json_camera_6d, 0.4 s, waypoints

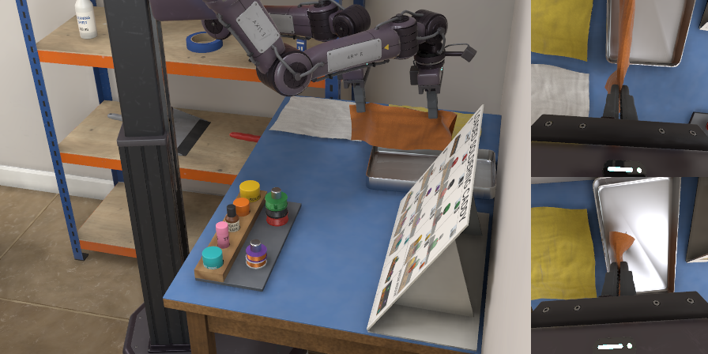R 388 -150 1749, 17 85 50, -26 53 -81, 2. L 227 -168 1789, 17 85 51, -25 53 -81, 2. Base. Camera 1755, -4 -84 -54
{"right": {"position": [0.388, -0.150, 1.749], "rotation": [0.952, -0.005, -0.307, -0.258, 0.530, -0.808], "gripper": 0.002}, "left": {"position": [0.227, -0.168, 1.789], "rotation": [0.953, -0.008, -0.302, -0.252, 0.532, -0.808], "gripper": 0.002}, "base": [0.000, 0.000, 0.000]}

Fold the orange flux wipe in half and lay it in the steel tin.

{"right": {"position": [0.434, -0.149, 1.746], "rotation": [0.953, -0.027, -0.300, -0.240, 0.533, -0.811], "gripper": 0.003}, "left": {"position": [0.272, -0.165, 1.783], "rotation": [0.953, -0.034, -0.301, -0.237, 0.532, -0.813], "gripper": 0.003}, "base": [0.000, 0.000, 0.000]}
